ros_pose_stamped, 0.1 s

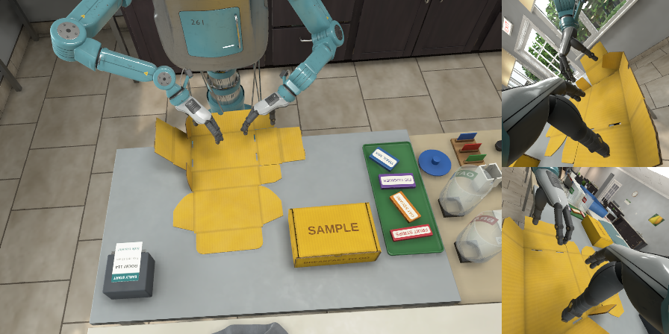R 458 -34 899, 4 10 -99, 70 71 9, 96, tips 15 -10 124, 21 104 124, 4 104 125. L 424 136 862, 16 -28 -95, -44 84 -32, 96, tips 15 13 123, 21 -106 124, 4 -105 125. Base. Camera 1277 121 1950, -54 -2 -84, 5 100 -5
right_pose: {position: {x: 0.4584, y: -0.0341, z: 0.8985}, orientation: {x: -0.380, y: -0.923, z: -0.051, w: 0.001}}
right_gripper: {position: 0.0960}
right_thumb: {thumb_x: 0.0151, thumb_y: -0.0102, thumb_z: 0.1236}
right_index: {index_x: 0.0214, index_y: 0.1043, index_z: 0.1245}
right_middle: {middle_x: 0.0044, middle_y: 0.1039, middle_z: 0.1250}
left_pose: {position: {x: 0.4238, y: 0.1355, z: 0.8615}, orientation: {x: -0.236, y: 0.958, z: -0.156, w: 0.045}}
left_gripper: {position: 0.0960}
left_thumb: {thumb_x: 0.0150, thumb_y: 0.0128, thumb_z: 0.1228}
left_index: {index_x: 0.0212, index_y: -0.1056, index_z: 0.1243}
left_middle: {middle_x: 0.0039, middle_y: -0.1049, middle_z: 0.1253}
base: {forward: 0.0000, left: 0.0000, turn_left: 0.000}

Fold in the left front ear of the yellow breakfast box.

right_pose: {position: {x: 0.4725, y: -0.0283, z: 0.8659}, orientation: {x: -0.394, y: -0.919, z: -0.011, w: -0.003}}
right_thumb: {thumb_x: 0.0151, thumb_y: -0.0103, thumb_z: 0.1238}
right_index: {index_x: 0.0214, index_y: 0.1052, index_z: 0.1248}
right_middle: {middle_x: 0.0044, middle_y: 0.1040, middle_z: 0.1254}
left_pose: {position: {x: 0.3839, y: 0.1668, z: 0.8529}, orientation: {x: -0.305, y: 0.920, z: -0.230, w: 0.081}}
left_thumb: {thumb_x: 0.0148, thumb_y: 0.0126, thumb_z: 0.1228}
left_index: {index_x: 0.0212, index_y: -0.1052, index_z: 0.1244}
left_middle: {middle_x: 0.0036, middle_y: -0.1057, middle_z: 0.1251}
